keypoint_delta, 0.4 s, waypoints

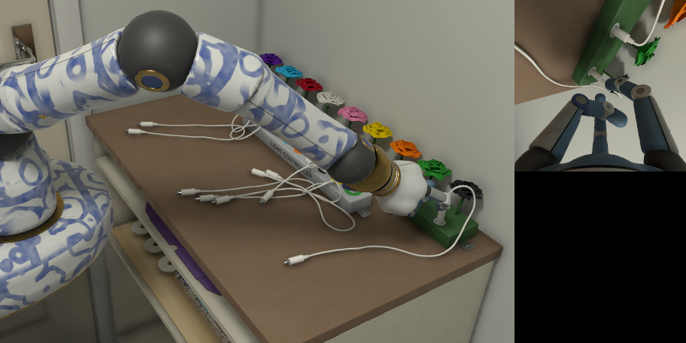R 320 654 907, 67 61 42, 52 -79 32, 26, tips 0 28 102, 15 8 147, -15 9 147. Base. Camera 1585, 2 55 83, 100 -4 0

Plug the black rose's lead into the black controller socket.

R479445502428548462443580469t500500499i500500500m500500500 B500500500
